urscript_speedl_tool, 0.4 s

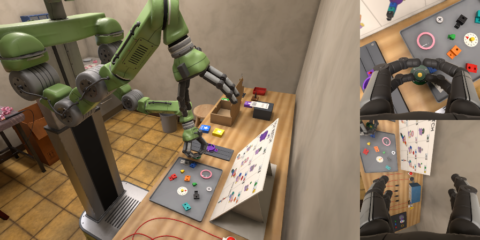R 65 262 498, 42 90 -9, 84 -42 -35, 126, tips 18 -74 147, 18 74 147, -18 74 147, -18 -74 147. L 56 690 756, 27 87 -42, -83 -1 -55, 3, tips 18 12 128, 18 -7 127, -18 -19 131, -18 20 131. Base. Camera 748, -3 53 85, 100 5 0

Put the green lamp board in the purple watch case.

speedl(in_tool([0.001, 0.000, 0.000, 0.00, 0.00, 0.00]), a=5) # right
rq_move(0) # right
set_thumb([0.000, 0.000, 0.000]) # right
set_index([0.000, 0.000, 0.000]) # right
set_middle([0.000, 0.000, 0.000]) # right
set_ring([0.000, 0.000, 0.000]) # right
speedl(in_tool([-0.056, -0.256, -0.030, 0.48, -0.01, -0.85]), a=5) # left
rq_move(249) # left
set_thumb([0.000, 0.000, 0.000]) # left
set_index([0.000, 0.000, 0.000]) # left
set_middle([0.000, 0.000, 0.000]) # left
set_ring([0.000, 0.000, 0.000]) # left
set_base([0.000, 0.000, 0.000])
